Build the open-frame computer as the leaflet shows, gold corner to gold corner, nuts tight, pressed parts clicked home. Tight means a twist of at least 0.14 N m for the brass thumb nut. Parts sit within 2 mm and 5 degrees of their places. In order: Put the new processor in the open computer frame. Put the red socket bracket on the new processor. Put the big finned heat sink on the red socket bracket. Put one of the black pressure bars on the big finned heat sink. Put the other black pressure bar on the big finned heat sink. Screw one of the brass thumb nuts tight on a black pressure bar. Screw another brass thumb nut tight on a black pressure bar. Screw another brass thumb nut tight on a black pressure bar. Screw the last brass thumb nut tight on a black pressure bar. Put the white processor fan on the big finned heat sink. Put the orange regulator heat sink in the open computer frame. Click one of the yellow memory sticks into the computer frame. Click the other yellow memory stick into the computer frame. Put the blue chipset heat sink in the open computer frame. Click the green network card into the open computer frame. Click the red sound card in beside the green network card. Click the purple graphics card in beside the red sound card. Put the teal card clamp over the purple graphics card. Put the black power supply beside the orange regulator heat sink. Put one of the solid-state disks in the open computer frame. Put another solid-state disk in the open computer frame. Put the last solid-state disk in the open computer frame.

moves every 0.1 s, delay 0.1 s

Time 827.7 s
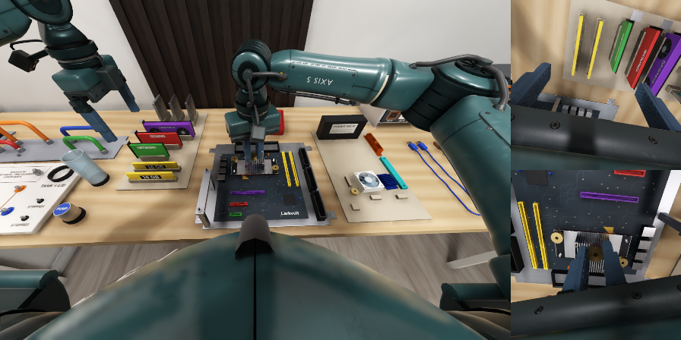C550 R500582332501600500407501464018e573532315 L423562341500600500499500600110e381524282 E500550

R475514505500483500500
R481523504500486500500
R487529503501491500500
R492526502501495501500
R496517501500497501500
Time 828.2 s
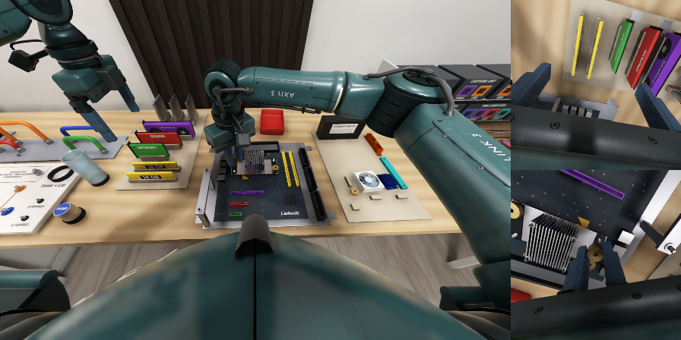C550 R489591335501600500421501439018e560537316 L423562341500600500499500600110e381524282 E500550

R499508501
R500503500
hold
R500500500
hold
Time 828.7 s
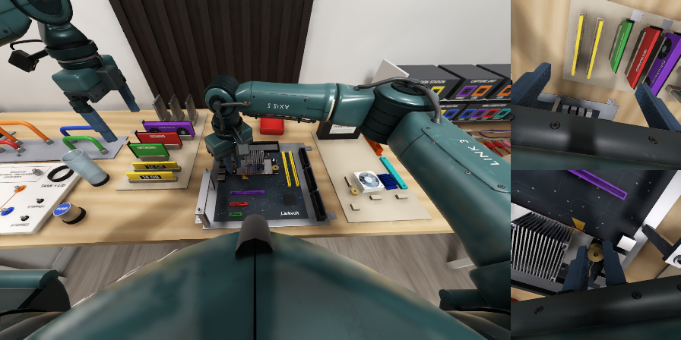C550 R488596335501600500422501437018e560539316 L423562341500600500499500600110e381524282 E500550

R499502501
R499504501
R500506501
R500506500
R500504500
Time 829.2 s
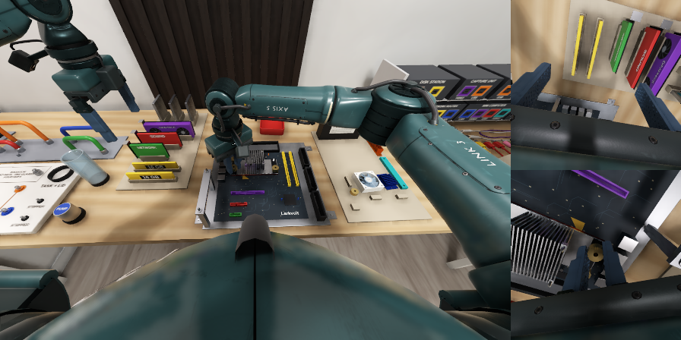C550 R487598336501600500422500437018e559540316 L423562341500600500499500600110e381524282 E500550

R500502500
hold
hold
R500500500500523500500
R500500500500545500500
R500500500500552500500
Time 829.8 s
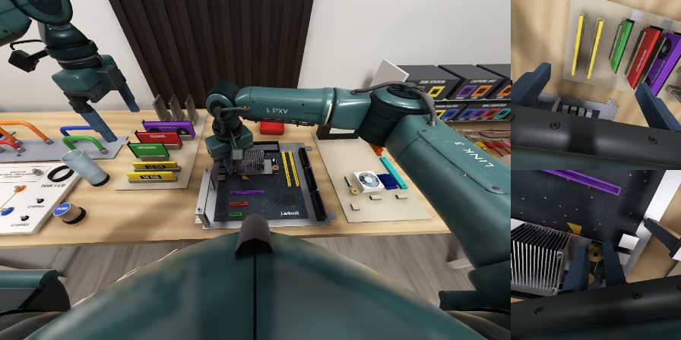C550 R487599336501600500410501457018e559541316 L423562341500600500499500600110e381524281 E500550

R500500500500553500500
R500500500500554500500
R500500500500554500500
R500500500500553500500
R500500500500553500500
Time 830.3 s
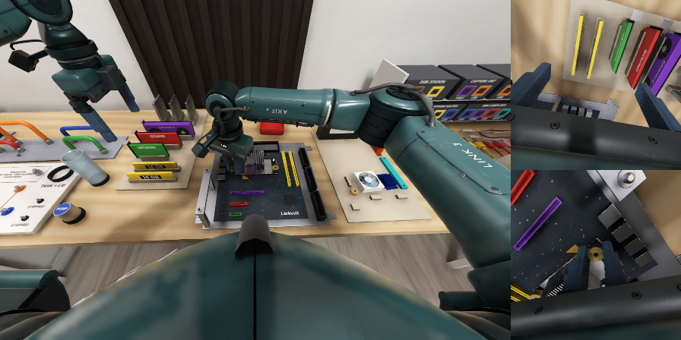C550 R487599336501600500416501554018e559542316 L423562341500600500499500600110e381524282 E500550

R499500500500553500500
R499500501500553500500
R499500501500553501500
R499500501500554501500
R499500501500554500500
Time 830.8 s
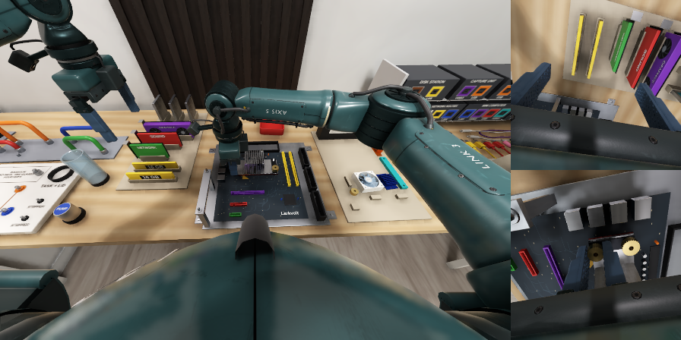C550 R487599336501600500502500600018e559542316 L423562341500600500499500600110e381524282 E500550

R499500501500553500500
R499500501500553501500
R499500501501553500500
R499500501501553500500
R499500501501554501500e502498500
